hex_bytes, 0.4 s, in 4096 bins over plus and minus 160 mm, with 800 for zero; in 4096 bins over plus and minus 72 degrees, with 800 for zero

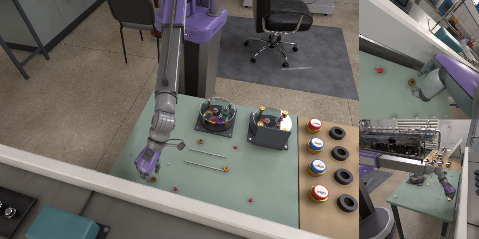R -133 812 394, 0 100 0, -60 0 -80, 14, tips 15 24 122, 15 70 123, 6 36 87, -8 31 79, -18 32 70. Base. Camera 852, -3 77 63, 100 4 0

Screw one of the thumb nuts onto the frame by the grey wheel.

7F97F9804800800800D83800800800800800800800800800800800800800800800800800800
